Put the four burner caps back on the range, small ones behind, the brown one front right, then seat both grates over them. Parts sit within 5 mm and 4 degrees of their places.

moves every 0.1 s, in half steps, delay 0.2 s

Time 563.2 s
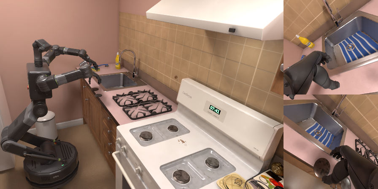C525 R391699726495600497588505548076t515502624i521592626m504592625r487593621l473591609e395640639 L374685790501600500423500436076t515499625i521408625m504408625r487407622l472406608e276635789

hold
L499498496
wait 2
R501496496 L501496494
L501496492
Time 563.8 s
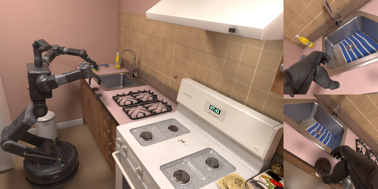C525 R390700726496600497588505548076t515502624i521592626m504592625r487593621l473591609e395640640 L374685790500600500423500436076t515499625i521408625m504408625r487407622l472407608e276635789

hold
hold
hold
Rt500492500i500505500m500505500r500491500
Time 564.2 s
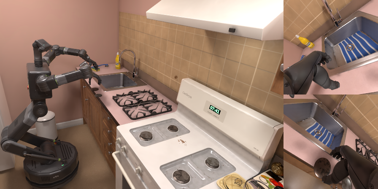C525 R391700726496600497588505548076t515502624i521592626m504592625r487593621l473591609e395640639 L374685789500600500423500436076t515499625i521408625m504408625r487407622l472407608e276635789

Rt501491500r499488500
Rt500491500r497490501
Rt500492499r498487498
Rr499487498
Rr501487497
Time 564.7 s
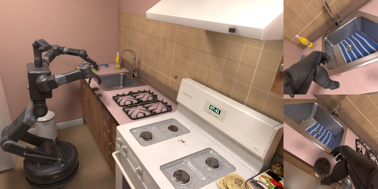C525 R391700726496600497588505548090t516493624i521597626m504597625r486582622l473591609e395640639 L374685789500600500423500436076t515499625i521408625m504408625r487407622l472407608e276635789

Rr501488497
Rr501489497
Rr501490497
Rr501491498
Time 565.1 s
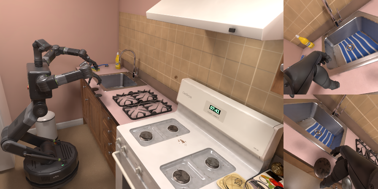C525 R391700726496600497588505548095t515487623i521597626m504597625r486566618l472590609e395640639 L374685789500600500423500436076t515499625i521408625m504408625r487407622l472407608e276635789

Rr501491498
Rr501492497
Rr501491497
R499508496r501492497
